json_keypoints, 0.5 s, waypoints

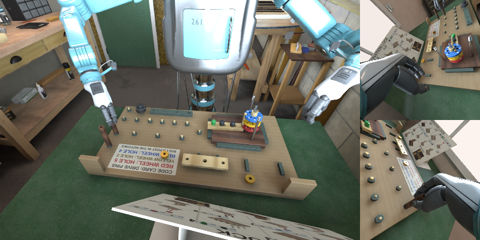R 488 -311 891, 5 3 -100, 82 57 6, 9, tips 16 35 124, 23 58 125, 6 60 125. L 493 312 971, 0 0 -100, -64 77 0, 28, tips 15 -25 125, 24 -68 126, 6 -68 125. Base. Camera 925 5 1306, -74 -12 -66, -14 99 -3
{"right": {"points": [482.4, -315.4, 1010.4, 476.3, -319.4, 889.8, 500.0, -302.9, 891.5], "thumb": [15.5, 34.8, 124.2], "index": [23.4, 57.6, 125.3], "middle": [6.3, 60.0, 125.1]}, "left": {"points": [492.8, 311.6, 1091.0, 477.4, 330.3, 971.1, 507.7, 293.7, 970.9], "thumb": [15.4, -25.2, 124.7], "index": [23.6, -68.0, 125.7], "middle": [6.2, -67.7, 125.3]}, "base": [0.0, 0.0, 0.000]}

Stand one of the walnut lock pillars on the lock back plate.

{"right": {"points": [482.4, -315.4, 1026.2, 480.0, -316.9, 905.9, 496.5, -305.6, 907.0], "thumb": [16.7, 49.6, 118.7], "index": [21.6, 48.1, 121.5], "middle": [5.6, 51.8, 121.9]}, "left": {"points": [493.0, 311.3, 1090.9, 477.5, 329.9, 971.0, 507.8, 293.4, 970.8], "thumb": [15.2, -25.3, 124.7], "index": [23.6, -67.9, 125.7], "middle": [6.1, -68.2, 125.4]}, "base": [-0.1, -0.5, 0.000]}
